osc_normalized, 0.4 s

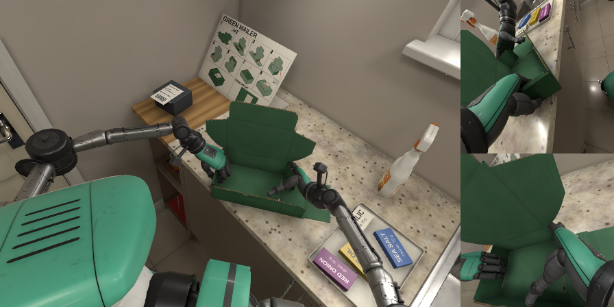R 511 -288 977, 10 91 -41, 95 -22 -24, 96, tips 5 -32 109, 21 130 107, 4 131 108, -12 132 104, -31 125 83. L 493 -96 937, 3 0 -100, 6 100 0, 5, tips 15 -50 122, 21 -69 124, 4 -69 124, -12 -69 121, -27 -72 109. Base. Camera -49 -207 1708, 65 7 -76, 17 -98 5

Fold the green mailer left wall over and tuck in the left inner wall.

[0.085, -0.110, 0.095, 0.000, 0.128, 0.034, -1.00, 0.083, -0.047, -0.028, 0.000, 0.000, 0.000, 0.000, 0.000, 0.000, 0.000, 0.000, 0.000, 0.000, 0.000, 0.000, 0.024, -0.003, 0.038, -0.025, -0.227, -0.017, 1.00, -0.007, 0.043, 0.022, 0.001, -0.013, 0.000, 0.000, -0.008, 0.000, 0.000, -0.006, 0.003, 0.000, 0.000, 0.000, 0.000, 0.000, 0.000]
